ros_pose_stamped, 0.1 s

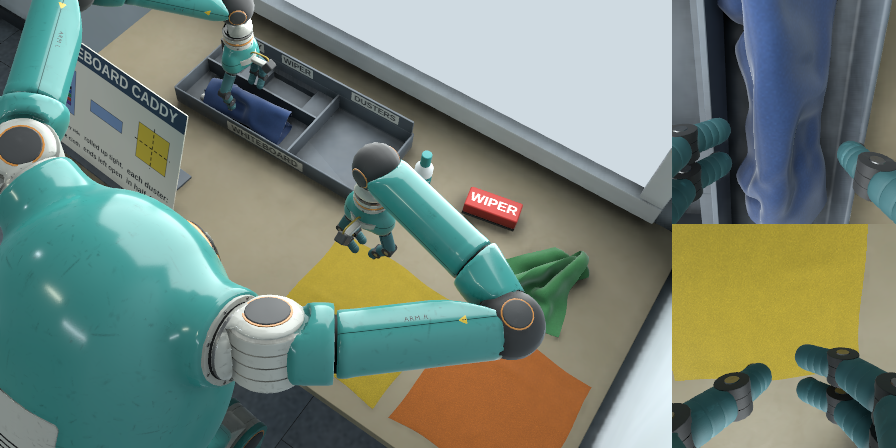R 380 -192 149, -1 0 -100, 0 100 0, 14, tips 0 -16 146, 12 15 147, -12 15 147. L 568 260 75, -1 0 -100, -100 -4 1, 65, tips 0 42 145, 12 -41 147, -12 -40 147. Base. Camera -186 -517 1264, 44 30 -85, 60 -80 3
right_pose: {position: {x: 0.3802, y: -0.1918, z: 0.1492}, orientation: {x: 0.002, y: -1.000, z: 0.000, w: 0.004}}
right_gripper: {position: 0.0144}
right_thumb: {thumb_x: 0.0000, thumb_y: -0.0164, thumb_z: 0.1456}
right_index: {index_x: 0.0115, index_y: 0.0150, index_z: 0.1466}
right_middle: {middle_x: -0.0115, middle_y: 0.0151, middle_z: 0.1469}
left_pose: {position: {x: 0.5675, y: 0.2602, z: 0.0749}, orientation: {x: 0.722, y: -0.692, z: -0.004, w: 0.004}}
left_gripper: {position: 0.0653}
left_thumb: {thumb_x: 0.0000, thumb_y: 0.0419, thumb_z: 0.1454}
left_index: {index_x: 0.0115, index_y: -0.0406, index_z: 0.1468}
left_middle: {middle_x: -0.0115, middle_y: -0.0405, middle_z: 0.1468}
base: {forward: 0.0000, left: 0.0000, turn_left: 0.000}

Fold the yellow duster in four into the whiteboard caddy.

right_pose: {position: {x: 0.3801, y: -0.1915, z: 0.1493}, orientation: {x: 0.002, y: -1.000, z: 0.000, w: 0.004}}
right_index: {index_x: 0.0115, index_y: 0.0150, index_z: 0.1468}
right_middle: {middle_x: -0.0115, middle_y: 0.0150, middle_z: 0.1470}
left_pose: {position: {x: 0.5672, y: 0.2598, z: 0.0799}, orientation: {x: 0.722, y: -0.692, z: -0.004, w: 0.004}}
left_gripper: {position: 0.0654}
left_thumb: {thumb_x: 0.0000, thumb_y: 0.0421, thumb_z: 0.1458}
left_index: {index_x: 0.0115, index_y: -0.0412, index_z: 0.1469}
left_middle: {middle_x: -0.0115, middle_y: -0.0408, middle_z: 0.1468}
base: {forward: 0.0002, left: 0.0000, turn_left: 0.000}
